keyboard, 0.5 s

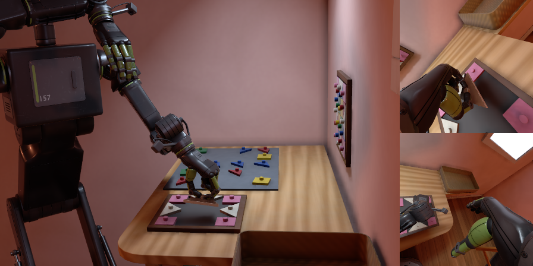R -212 114 1228, 0 100 0, 56 0 -83, 96, tips 15 -12 123, 21 106 124, 4 106 125, -13 107 122, -28 104 102. L -15 472 1211, -1 100 1, -90 -1 43, 3, tips 17 -33 106, 19 -57 108, 7 -45 63, -10 -43 56, -22 -42 51. Base. Camera 1311, -1 23 97, 100 6 0

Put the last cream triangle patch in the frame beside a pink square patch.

L> a24 f23 s38 q8 x3
